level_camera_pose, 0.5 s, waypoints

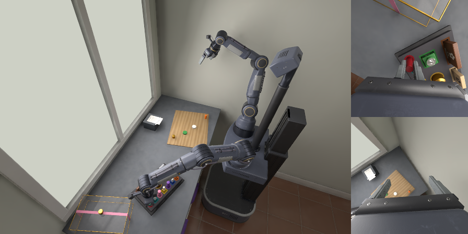R 228 656 1288, -30 88 36, 77 0 64, 105. L -144 1098 429, 0 100 0, -25 0 97, 19. Base. Camera 1169, 0 70 72, 100 0 0
R557664572470588536577500564105 L464775357500600500475500597019 B500500500

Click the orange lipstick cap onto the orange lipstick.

L464771357500600500475500597037
